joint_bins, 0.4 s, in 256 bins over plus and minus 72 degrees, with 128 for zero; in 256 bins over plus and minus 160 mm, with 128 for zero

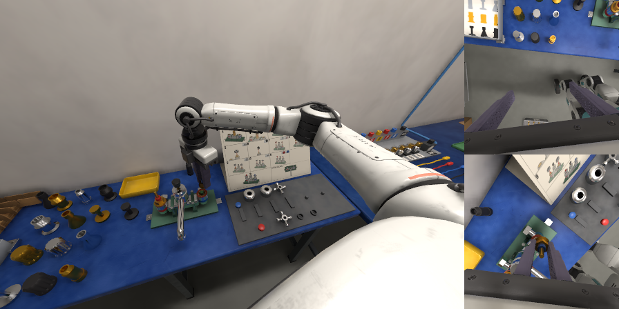R joints 83 29 -82 88 -96 94 -47, 503 -133 147, 0 -1 -100, -96 -26 1, 27. L joints 111 80 -81 122 -70 113 -134, 320 360 311, 0 0 -100, 0 -100 0, 128. Torso joints 373. Base. Head -30 40. Camera 144 -42 571, 66 -38 -64, -50 -87 0

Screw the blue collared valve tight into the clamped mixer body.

125 124 126 124 125 124 128 41 128 128 128 128 128 128 128 255 128 128 128 128 128 128
